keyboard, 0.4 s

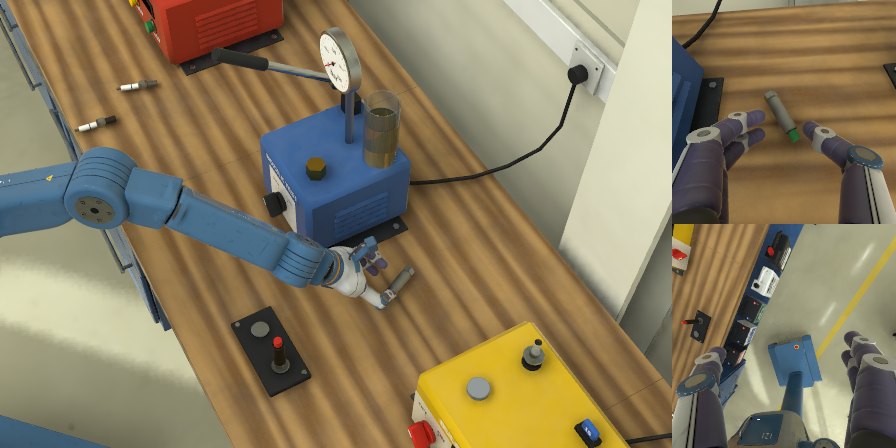R -368 1053 329, 22 97 7, -49 18 -85, 126, tips 0 -75 146, 12 74 147, -12 74 147. L 79 1393 903, 62 72 30, 37 6 -93, 40, tips 0 29 145, 12 -28 146, -12 -29 146. Camera 2345, 0 80 59, 100 0 0

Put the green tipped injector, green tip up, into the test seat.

L> d20 f24 w9 x2 thumb 0 6 2 index 0 -4 2 middle 0 -4 2
